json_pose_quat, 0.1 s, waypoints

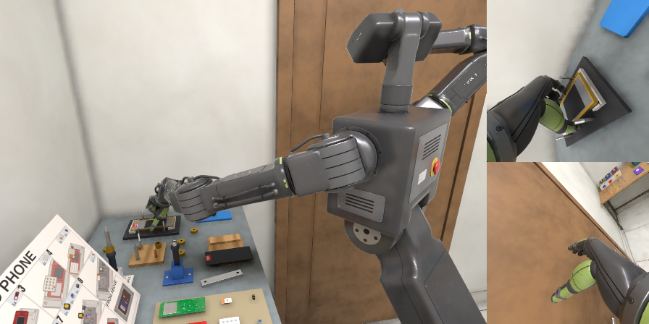R 217 -384 585, 82 -55 -15, -57 -80 -20, 96, tips 15 -12 123, 21 106 124, 4 106 125, -13 107 122, -28 104 102. L 707 313 28, 29 43 -85, -82 57 0, 44, tips 15 -7 125, 15 -87 125, 6 -45 63, -10 -43 56, -22 -42 51. Base. Camera -229 715 578, 69 -65 -32, -69 -73 -2
{"right": {"position": [0.217, -0.384, 0.585], "rotation": [0.125, 0.697, -0.294, 0.641], "gripper": 0.096, "thumb": [0.015, -0.012, 0.123], "index": [0.021, 0.106, 0.124], "middle": [0.004, 0.106, 0.125], "ring": [-0.013, 0.107, 0.122], "little": [-0.028, 0.104, 0.102]}, "left": {"position": [0.707, 0.313, 0.028], "rotation": [0.238, -0.449, 0.852, 0.126], "gripper": 0.044, "thumb": [0.015, -0.007, 0.125], "index": [0.015, -0.087, 0.125], "middle": [0.006, -0.045, 0.063], "ring": [-0.010, -0.043, 0.056], "little": [-0.022, -0.042, 0.051]}, "base": [0.000, 0.000, 0.000]}

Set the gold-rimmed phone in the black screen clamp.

{"right": {"position": [0.216, -0.384, 0.585], "rotation": [0.125, 0.697, -0.294, 0.642]}, "left": {"position": [0.707, 0.313, 0.027], "gripper": 0.029, "thumb": [0.016, -0.029, 0.123], "index": [0.016, -0.064, 0.123], "ring": [-0.010, -0.044, 0.055], "little": [-0.021, -0.041, 0.051]}}
